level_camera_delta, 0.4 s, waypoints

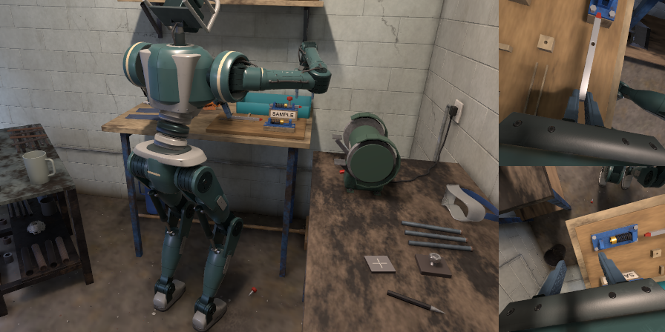R 264 403 1680, 0 100 1, -98 0 20, 60. L -88 529 1771, 41 91 -7, -17 0 -98, 11. Base. Camera 1424, 1 41 91, 100 -2 0

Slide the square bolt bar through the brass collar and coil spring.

R500500500501500500500 L522502489500500499489 B500500500
